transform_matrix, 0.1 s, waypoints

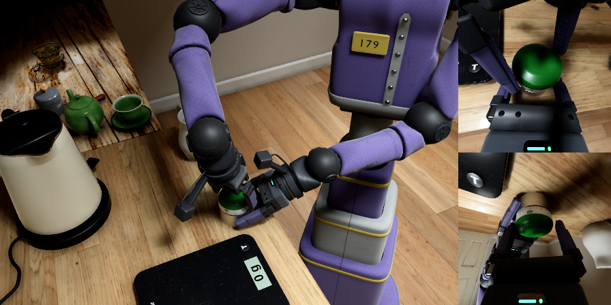R 362 -197 60, -28 5 -96, -18 -98 0, 68. L 357 -192 18, 51 -75 -42, -83 -56 0, 61. Camera 833 39 632, -67 -34 -66, -39 92 -7
right matrix: 0.944 -0.183 -0.276 0.362 -0.175 -0.983 0.053 -0.197 -0.281 -0.001 -0.960 0.060; gripper: 0.068
left matrix: 0.233 -0.830 0.508 0.357 -0.350 -0.558 -0.752 -0.192 0.908 -0.002 -0.420 0.018; gripper: 0.061

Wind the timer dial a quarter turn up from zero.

right matrix: 0.944 -0.183 -0.274 0.362 -0.175 -0.983 0.052 -0.197 -0.279 -0.001 -0.960 0.058; gripper: 0.028
left matrix: 0.238 -0.829 0.505 0.357 -0.353 -0.559 -0.751 -0.192 0.905 0.001 -0.426 0.019; gripper: 0.051
